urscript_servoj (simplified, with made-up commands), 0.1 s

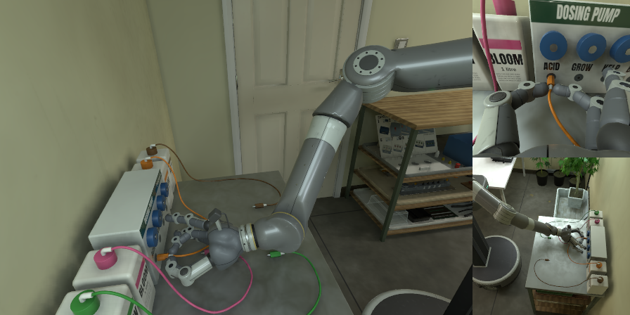R joints 42 92 40 80 -8 -61 73, 868 -162 50, 97 -13 -18, -13 -99 0, 7, tips 0 -16 159, 30 101 174, 0 14 160, -30 101 173. Torso joints 913. Camera 769 263 509, -15 -87 -47, -98 21 -6
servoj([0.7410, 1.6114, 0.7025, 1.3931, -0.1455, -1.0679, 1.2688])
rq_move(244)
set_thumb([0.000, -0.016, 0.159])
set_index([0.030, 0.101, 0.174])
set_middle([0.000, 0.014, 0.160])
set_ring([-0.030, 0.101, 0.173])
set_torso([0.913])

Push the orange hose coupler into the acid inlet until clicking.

servoj([0.7353, 1.6136, 0.7034, 1.3786, -0.1467, -1.0610, 1.2704])
rq_move(255)
set_thumb([0.000, 0.001, 0.147])
set_index([0.030, 0.098, 0.175])
set_middle([0.000, -0.014, 0.142])
set_ring([-0.030, 0.097, 0.175])
